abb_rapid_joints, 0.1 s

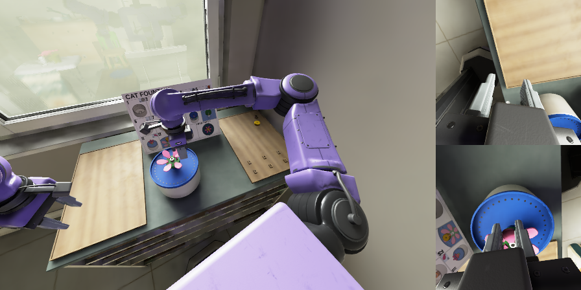R joints 110 38 78 107 -41 -105 -155, 462 -106 177, 0 0 -100, -96 26 0, 23. L joints 144 58 46 121 -36 -98 137, 420 240 197, 0 0 -100, 83 -55 0, 44. Torso joints 731. Base. Head -32 50. Camera 115 -41 612, 54 -34 -77, -54 -84 0
T_ROB_R: MoveAbsJ [110.5,37.9,78.4,106.5,-41.0,-105.0,-155.1], vmax, fine, tool0;
T_ROB_R: g_MoveTo 23.2;
T_ROB_L: MoveAbsJ [143.8,57.8,46.3,121.0,-35.7,-97.8,136.9], vmax, fine, tool0;
T_ROB_L: g_MoveTo 44.3;
Set_torso [730.8];
Set_base [0.0,0.0,0.0];
Set_head [-32.5,50.0];

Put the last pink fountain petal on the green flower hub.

T_ROB_R: MoveAbsJ [109.5,37.9,78.0,107.0,-42.5,-104.0,-155.4], vmax, fine, tool0;
T_ROB_R: g_MoveTo 0.0;
Set_head [-32.4,50.1];
